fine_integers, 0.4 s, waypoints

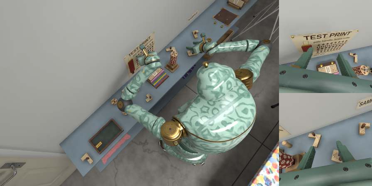R 522 -337 149, 79 0 -62, 2 -100 2, 59. L 565 67 329, 75 -19 -63, -24 -97 0, 67. Base. Camera 29 382 1182, 36 -15 -92, -57 -82 -9
52168,-33667,14880,28131,408,13695,5946,56487,6735,32905,27257,-3327,12969,6746,0,0,0

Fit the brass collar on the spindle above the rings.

53561,-40127,12636,26526,-3617,13409,5946,56495,6757,32900,27257,-3326,12969,6746,-12,-14,-1
